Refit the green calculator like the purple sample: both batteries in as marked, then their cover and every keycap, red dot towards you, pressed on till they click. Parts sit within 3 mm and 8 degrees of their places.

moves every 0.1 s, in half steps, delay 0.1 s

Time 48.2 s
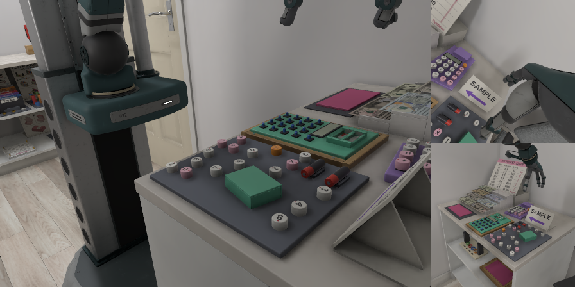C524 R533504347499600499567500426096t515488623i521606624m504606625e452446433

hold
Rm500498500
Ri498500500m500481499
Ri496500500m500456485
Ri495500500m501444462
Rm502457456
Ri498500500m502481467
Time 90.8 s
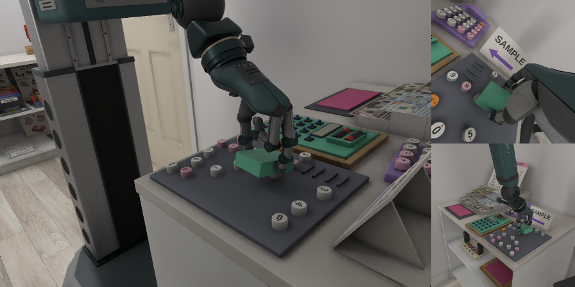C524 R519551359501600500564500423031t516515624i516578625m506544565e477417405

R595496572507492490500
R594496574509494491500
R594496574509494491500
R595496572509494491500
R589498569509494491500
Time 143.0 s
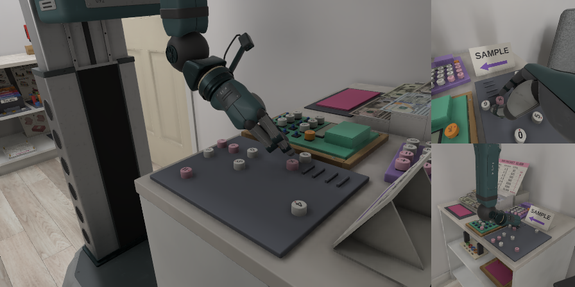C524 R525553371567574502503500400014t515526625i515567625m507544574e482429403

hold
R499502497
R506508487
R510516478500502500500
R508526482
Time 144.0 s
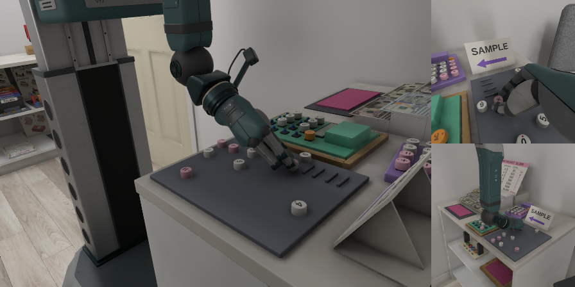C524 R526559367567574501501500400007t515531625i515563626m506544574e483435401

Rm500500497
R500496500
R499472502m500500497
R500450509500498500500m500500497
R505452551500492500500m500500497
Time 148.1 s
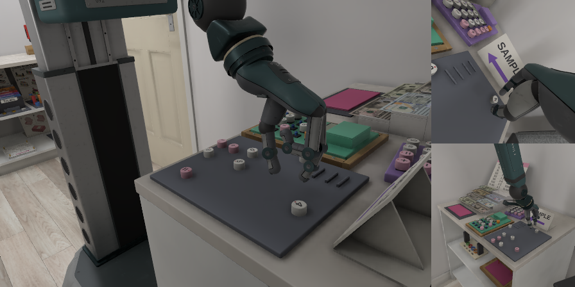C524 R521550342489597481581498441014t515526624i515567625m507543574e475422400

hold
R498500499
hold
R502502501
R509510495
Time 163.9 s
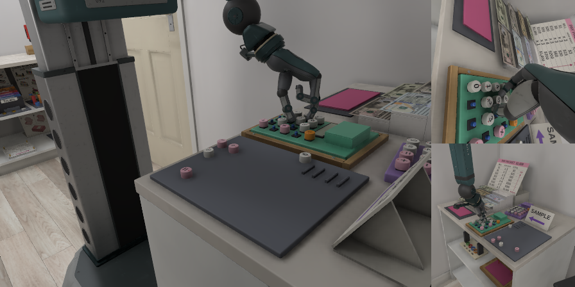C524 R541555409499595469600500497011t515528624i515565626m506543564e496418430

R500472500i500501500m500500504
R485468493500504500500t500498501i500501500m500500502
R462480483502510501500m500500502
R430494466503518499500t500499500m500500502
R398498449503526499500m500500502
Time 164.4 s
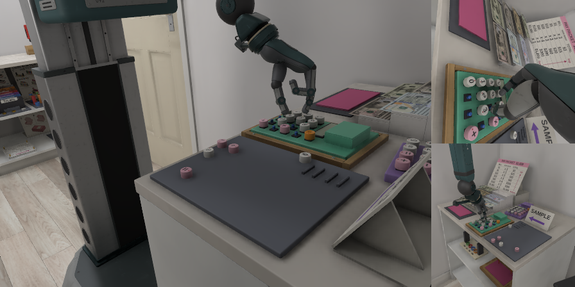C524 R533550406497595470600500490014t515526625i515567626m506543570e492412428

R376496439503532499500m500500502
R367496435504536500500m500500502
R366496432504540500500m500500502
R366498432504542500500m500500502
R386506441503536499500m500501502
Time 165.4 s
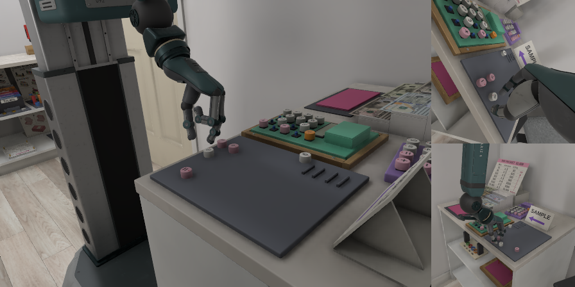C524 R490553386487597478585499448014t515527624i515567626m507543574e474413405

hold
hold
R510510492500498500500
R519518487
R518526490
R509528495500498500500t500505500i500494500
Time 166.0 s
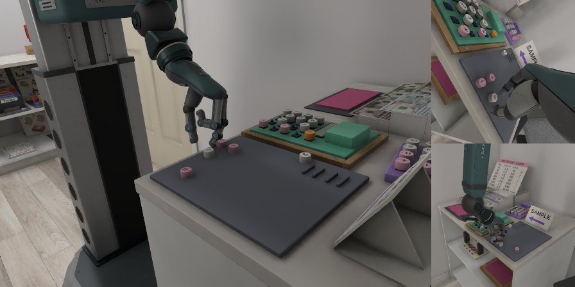C524 R492555384487597478586500448014t515527624i515567626m507543574e475416404

R503520499
Ri500494500
Rt501500500i500497499
Rt501504499i501494498m500500499
Rt501508498i502491497m500500497
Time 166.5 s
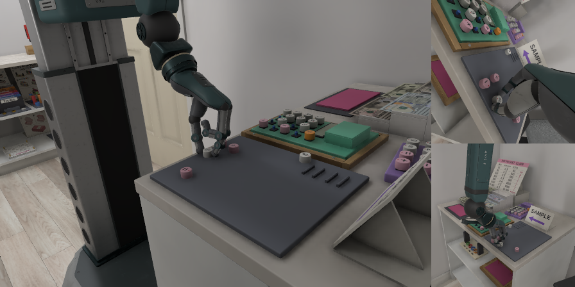C524 R493559384487597477586500449008t515530624i515561626m507543574e476419403

R500496500t501511497i502490497
R500478500m500500497
R505458504500498500500m500500497
R527454528500490500500m500500497
R555462554500478500500m500500497
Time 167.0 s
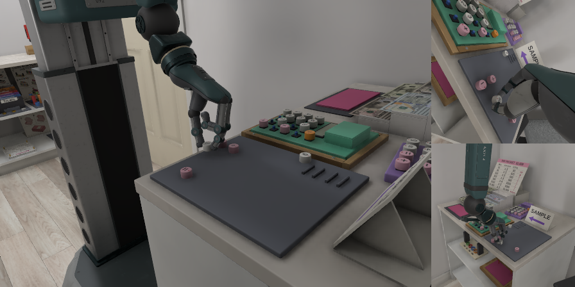C524 R494553384487597477587500450005t515531624i516560625m507544570e476412407

R577478573500470500500
R588492582500468500500m500500497
R592500586502466501500
R593502589502466501500
R595500590501468498500m500500497
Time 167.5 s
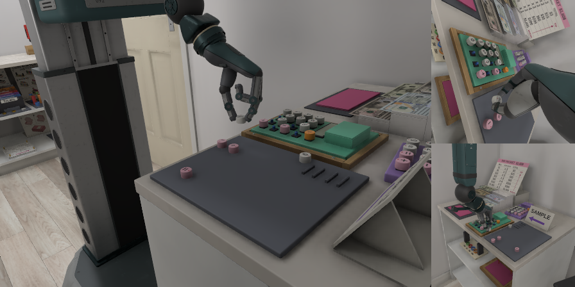C524 R512549401492596475596500472005t515531624i516560625m507544566e485409420

R590502587501470498500
R569510567501478498500
R543518541500486500500m500501499
R519516522
R507508510
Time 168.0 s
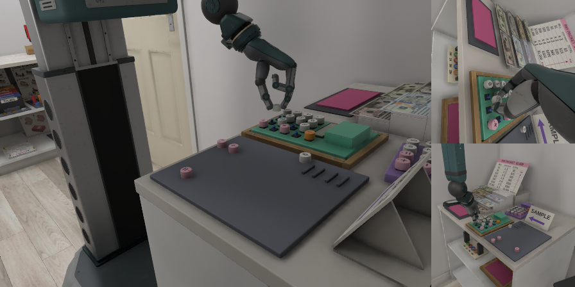C524 R530551418498596473600500494006t515531624i516560625m507544563e494411433

R503500503501500498500
R501500503
hold
hold
hold
R501512498
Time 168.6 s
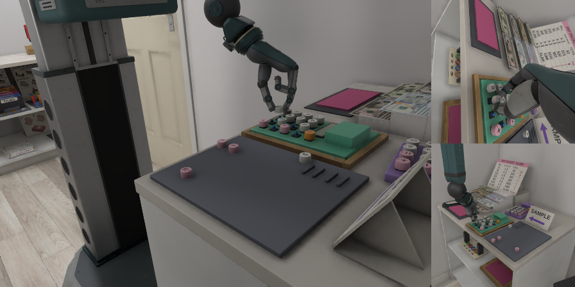C524 R531552419499597474600500495006t515531624i516560625m507545563e495412434

R503522497t501507498i501493498
R503520497t500503499i500498499
Rt500499500i500501500
Rt500497500i500503500
Rt500497500i500503500
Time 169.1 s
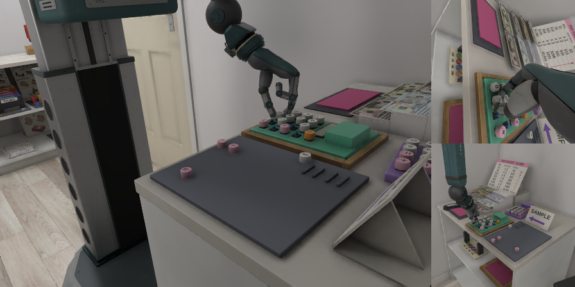C524 R532555419499597474600500495008t515530624i516562625m507545563e496416433

hold
Ri500502500m500499503
Ri499502500m500499506
R498496499
R498480499m499501505
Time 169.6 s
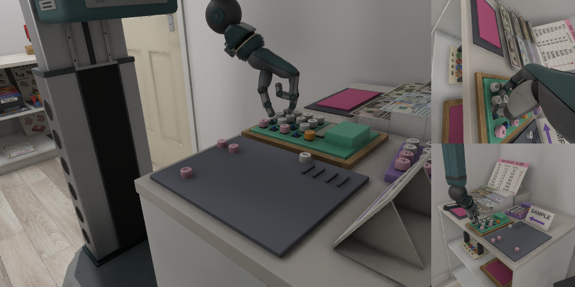C524 R532555419499597474600500495011t515528624i516565625m507544567e496415433

R499466497t500498500i500502500m499501504
R498474479500504500500
R498490455497508501500i500501500m500500502
R501496421496512500500m500500502
R497496395493514501500
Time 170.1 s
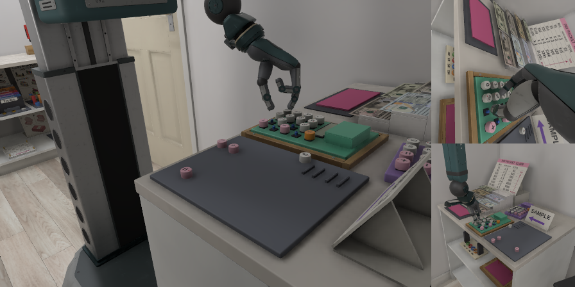C524 R532550413498596473600500491015t515526624i516568625m506544572e492411430

R495496381491516500500m500500502
R495496377491514500500
R495496377490514502500m500499501
R494500383492512503500
R494512416495508502500
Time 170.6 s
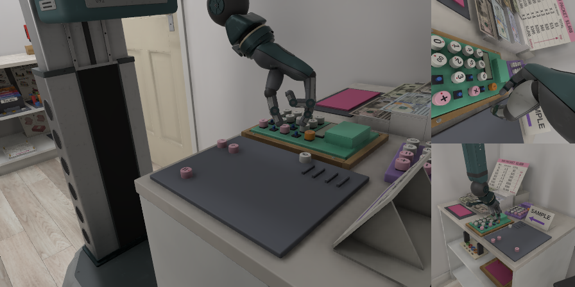C524 R531549383493594467598500478014t515526624i515568625m506544574e486414416

R497524454
R497520483498502499500
hold
R499500497
hold
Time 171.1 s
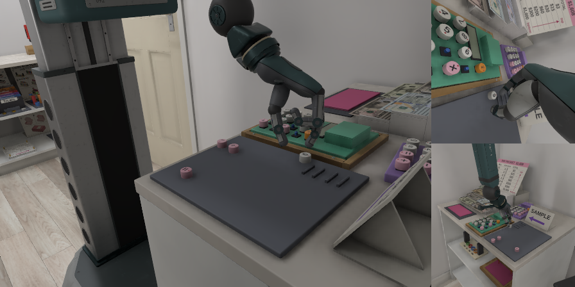C524 R530553374491593465597500475014t515526624i515568625m506543574e486418413

R503502499
R512508497500498500500
R522516495
R517526497500498500500
R509528500t500504500i500496500
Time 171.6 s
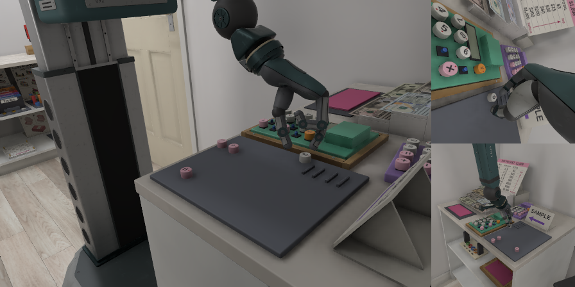C524 R533555373492593465597500476014t515526624i515568625m506543574e487422412

R504518500
Ri500496500
Rt500503500i500495500
R499500502t500503500
hold
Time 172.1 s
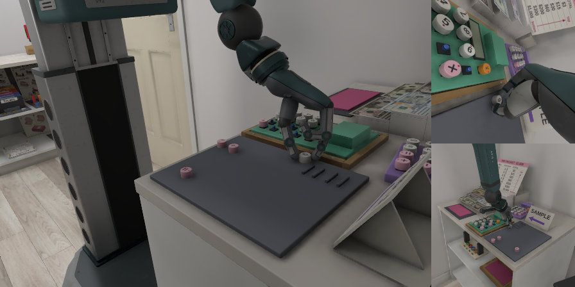C524 R534558373492593465597500476008t515530624i516563626m506543574e488424412

Rt500501500
Rt501505499i501494498m500500498
Rt501509497i502490496m500500497
Rm500500497
R500496500t501511497i501491497m500500497
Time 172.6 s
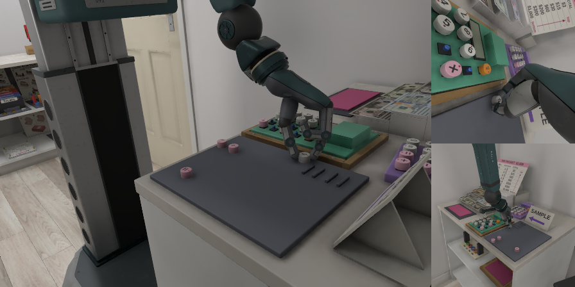C524 R534558373492593465597500476006t515531624i516560625m506543572e488424412

R500474500m500500497
R500452509500498500500m500500497
R501452551500490500500m500500497
R504466597500482500500
R506484626500476500500t501509498m500500497
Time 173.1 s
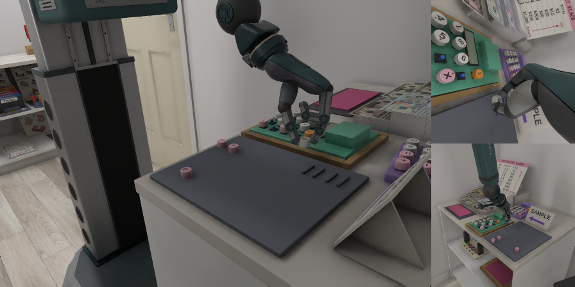C524 R534550380493593465598500481005t515532624i516561625m506544568e488415418

R504496630500476500500
R504512601502480501500m500500497
R503520565502488501500
R503518532502494501500
Rt501510497m500501499
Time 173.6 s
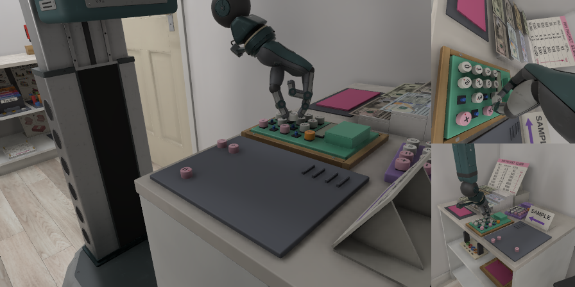C524 R535552404499593464600500497005t515531624i516560625m506544564e493414428

hold
R501500503
hold
hold
R501512498
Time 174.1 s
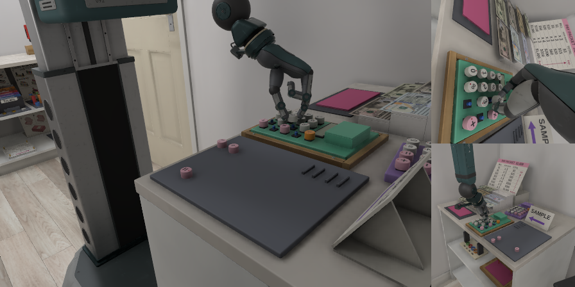C524 R536552405499593464600500497006t515532624i516561625m506545563e493415428

R503524499t501507498i501493498
R503520499t500502499i500498499
Rt500499500i500501500
Rt500497500i500504500
hold
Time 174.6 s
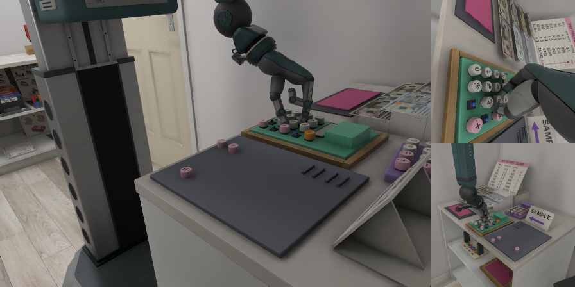C524 R536555405499593464600500497007t515530624i515561625m506545563e495418427

hold
R500498500m500499503
R498482499t500499500i499501500m500500504
R495466498t500498500i499502500m500499504
R480472486500506500500m500500507
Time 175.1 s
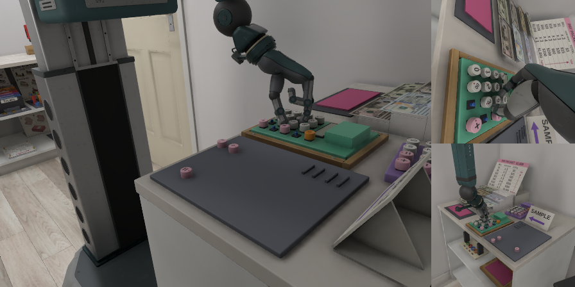C524 R536554405499593464600500497011t515528624i515565625m506544565e494417427

R456488471500512500500i500502500
R429496448503522499500
R404498432503530499500m500500502
R390498423503534499500m500500502
R386498422502536501500
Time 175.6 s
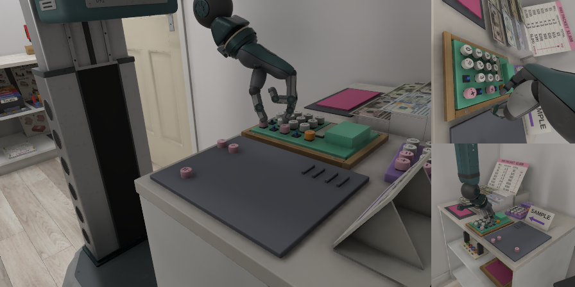C524 R519550394494594466598499480014t515527624i515568625m507543572e485412417

R385496419502538501500
R383496418503538499500
R383498418503540499500
R390500423503538499500
R417512442502528501500
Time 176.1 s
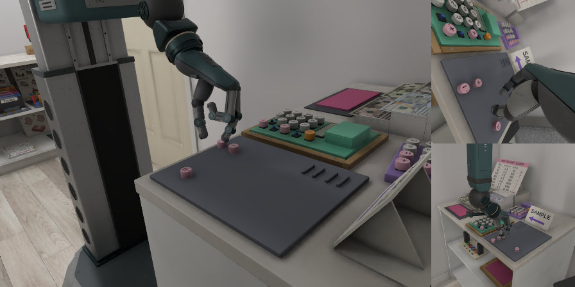C524 R491549374484595473586499448014t515526624i515568625m507543574e468410403

R448524465500516500500
R474522484
hold
hold
R499498497500500500500
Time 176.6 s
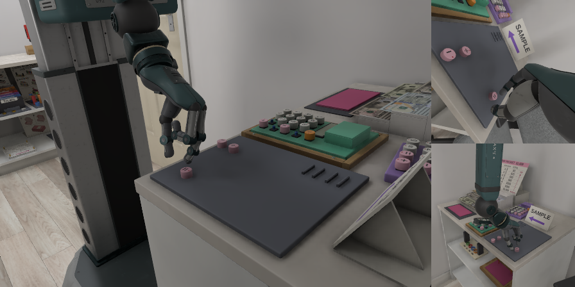C524 R481553368482595475580499440014t515526624i515568625m507543574e465414398

hold
hold
R510508493500498500500
R519518487
R517528488500498500500
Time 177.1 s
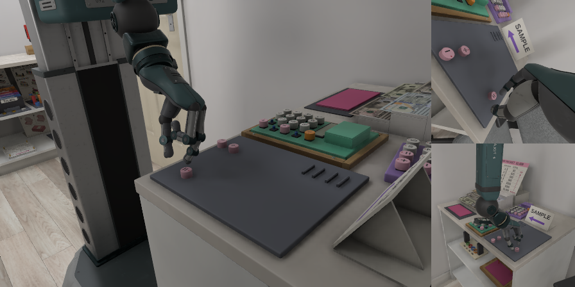C524 R482553368482595475580499440014t515526624i515568625m507543574e465414398

R509530495t500504500i500496500
R503518499
hold
Rt500503500i500496500
Rt500503500i500496500
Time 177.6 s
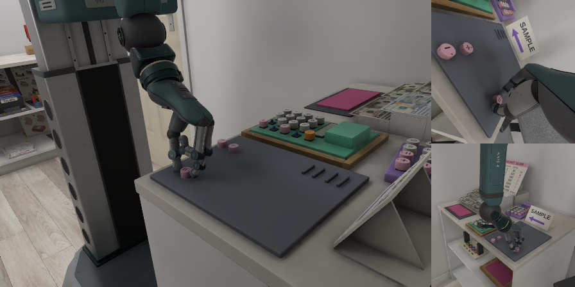C524 R484558366482595475580500441009t515530624i515564625m507543574e467419396

Rt500499500i500501500
Rt501503499i501497499
Rt501507498i501493498m500500497
R500496500t501510497i501490497
R502472501m500500497
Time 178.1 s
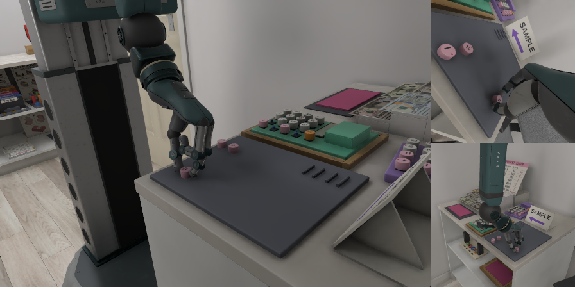C524 R484558366482595475580499441006t515532624i516562625m507544573e467419396

R507448508500496500500m500500497
R535452543500486500500m500500497
R566470581500474500500t500508498m500500497
R587488603500466500500m500500497
R592496610502462501500
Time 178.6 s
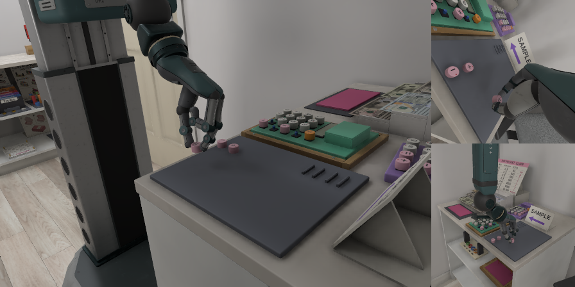C524 R494549377485595472587499451005t515532624i515561625m507544568e473410407

R595500614502460501500m500500497
R597500615500460500500
R599502616501460498500m500500497
R594504611501462498500
R574512589501472498500
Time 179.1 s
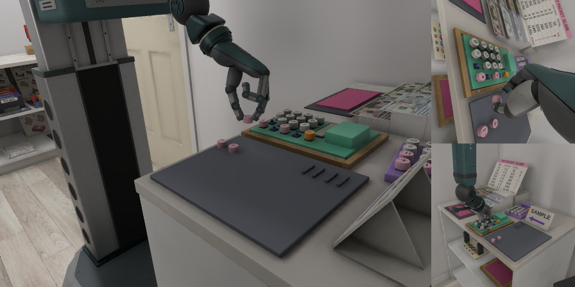C524 R518549404495595469599500484005t515532624i515561625m507544564e489410426

R547520561503482499500m500501499
R524516533
hold
R502500505500498500500
hold
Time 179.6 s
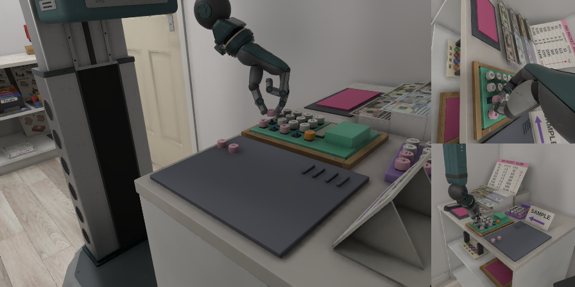C524 R526552415499595469600500495006t515532624i515561625m507545563e493413431

hold
R501514498
R501524498t501506498i501494498
R501520498t500502500i500498500
Rt500499500i500501500
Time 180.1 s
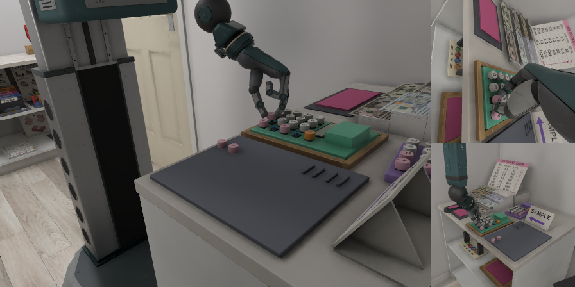C524 R526555415499595469600500496006t515532624i515561625m507545563e495416430

Rt500498500i500502500
hold
hold
R501496498
R500482500t500499500m500499502
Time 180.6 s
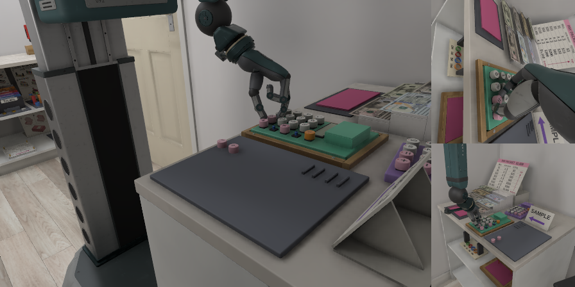C524 R526555415499595469600500496009t515530624i515564625m507545563e495416430

R497468497500502500500t500497500i500502500m500499506
R482472483498504499500t500497501i500503501
R465486462496508500500
R440496435493514501500m499500502
R420498415491520500500t500499500m499500502
